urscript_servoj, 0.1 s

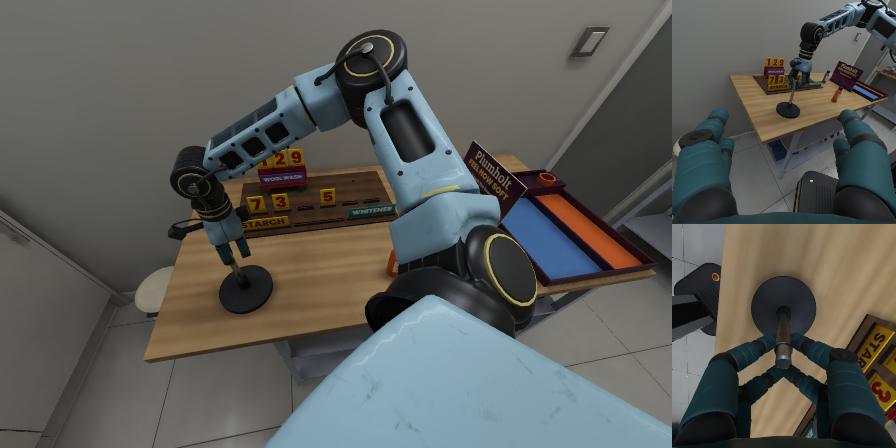R joints -59 140 47 103 -70 65 -103, 475 -199 973, 0 0 -100, 89 -45 0, 9, tips 19 -13 130, 19 12 131, -19 4 128, -19 -5 128. L joints 9 54 10 100 -53 83 -143, 454 261 1114, 19 -95 -26, -95 -24 18, 112, tips 19 66 131, 19 -66 131, -19 -66 131, -19 66 131. Torso joints 727. Base. Head -54 47. Camera 100 -65 1427, 40 -55 -73, -81 -59 0
servoj([-1.0341, 2.4493, 0.8279, 1.7964, -1.2293, 1.1383, -1.8032]) # right
rq_move(235) # right
set_thumb([0.019, -0.013, 0.130]) # right
set_index([0.019, 0.012, 0.131]) # right
set_middle([-0.019, 0.004, 0.128]) # right
set_ring([-0.019, -0.005, 0.128]) # right
servoj([0.1628, 0.9492, 0.1714, 1.7505, -0.9322, 1.4504, -2.4926]) # left
rq_move(0) # left
set_thumb([0.019, 0.066, 0.131]) # left
set_index([0.019, -0.066, 0.131]) # left
set_middle([-0.019, -0.066, 0.131]) # left
set_ring([-0.019, 0.066, 0.131]) # left
set_torso([0.727])
set_base([0.000, 0.000, 0.0000])
set_head([-0.9415, 0.8218])

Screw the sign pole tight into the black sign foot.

servoj([-0.9707, 2.5013, 0.7544, 1.8296, -1.1715, 1.0791, -1.0997]) # right
rq_move(255) # right
set_thumb([0.018, 0.014, 0.114]) # right
set_index([0.019, -0.029, 0.099]) # right
set_middle([-0.019, -0.029, 0.101]) # right
set_ring([-0.019, 0.027, 0.102]) # right
servoj([0.1635, 0.9489, 0.1706, 1.7487, -0.9326, 1.4508, -2.4936]) # left
set_head([-0.9401, 0.8215])
